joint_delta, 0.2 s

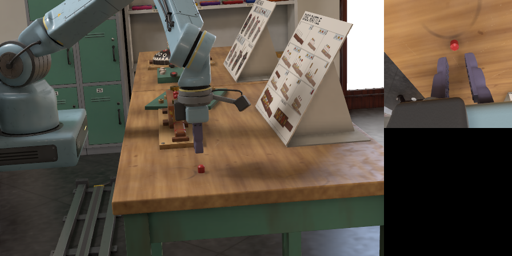R joints 18 55 -47 90 29 66 83, 465 -406 58, 1 0 -100, 1 100 0, 22. Torso joints 505. Base. Camera 386 -1626 405, 5 97 -25, 100 -7 -6

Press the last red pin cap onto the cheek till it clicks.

R506522512500526476498500 B500500500
